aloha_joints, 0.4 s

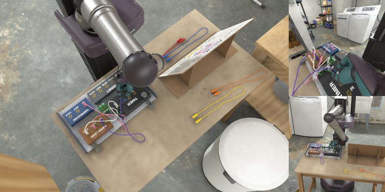R joints 9 82 26 121 96 -73 82, 257 -77 75, 31 -53 -79, -86 -51 0, 0, tips 16 37 124, 17 54 126, 6 44 68, -10 41 60, -21 40 55. Torso joints 866. Base. Camera 696 -234 1149, -33 21 -92, 63 77 -5
[0.152, 1.424, 0.459, 2.117, 1.682, -1.269, 1.428, 0.00, 0.016, 0.037, 0.124, 0.017, 0.054, 0.126, 0.006, 0.044, 0.068, -0.010, 0.041, 0.060, -0.021, 0.040, 0.055, 0.866, 0.000, 0.000, 0.000]

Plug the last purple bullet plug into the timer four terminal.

[0.154, 1.424, 0.458, 2.117, 1.680, -1.266, 1.427, 0.11, 0.015, 0.029, 0.124, 0.015, 0.065, 0.125, 0.006, 0.044, 0.074, -0.010, 0.039, 0.064, -0.021, 0.038, 0.058, 0.867, 0.000, 0.000, 0.000]
